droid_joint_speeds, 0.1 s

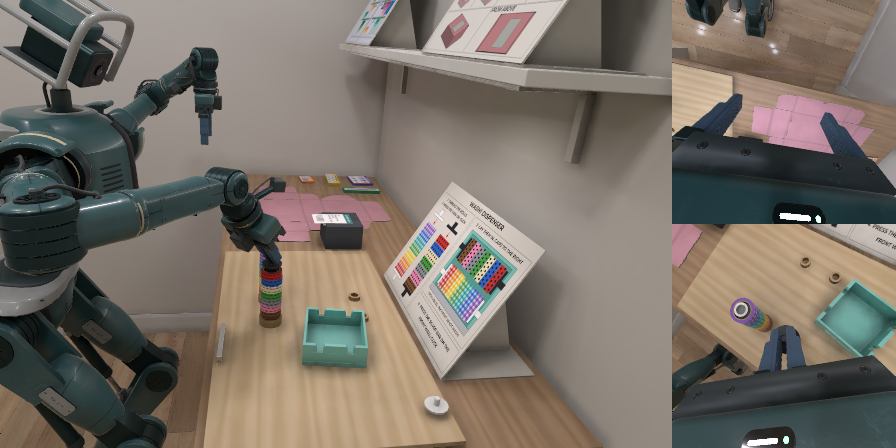R joints 108 70 -105 122 -88 53 7, 457 -206 164, 41 41 -81, 71 -70 0, 8. L joints 137 78 -98 123 -59 116 -129, 288 331 293, 0 0 -100, 0 100 0, 110. Torso joints 330. Base. Camera 414 -1104 581, 17 92 -36, 99 -16 7

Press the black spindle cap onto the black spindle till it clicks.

[-0.08, -0.02, -0.03, -0.02, -0.08, -0.08, 0.01, 1.00, 0.00, 0.00, 0.00, 0.00, 0.00, 0.00, 0.00, 0.00, 0.000, 0.000, 0.000, 0.00]
